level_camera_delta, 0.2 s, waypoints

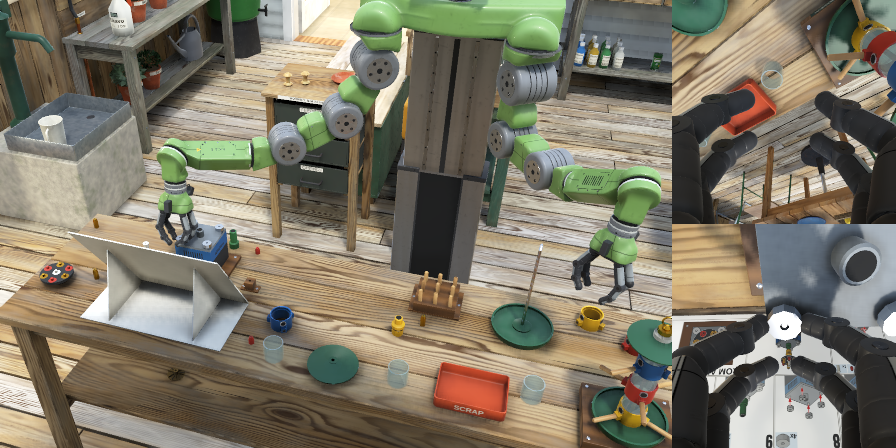R -440 1129 1500, -6 98 -19, 96 0 -29, 20, tips 19 -17 147, 18 19 147, -18 13 145, -18 -12 145. L 591 959 1103, -16 98 -13, 62 0 -79, 44, tips 18 30 146, 18 -30 147, -18 -29 146, -18 30 147. Base. Camera 1270, 1 58 81, 100 -1 0

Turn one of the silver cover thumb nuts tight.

R500500500500503500483t500533479i500454466m500461471r500539470 L500500500500500500501t500500500i500500500m500500500r500500500 B500500500
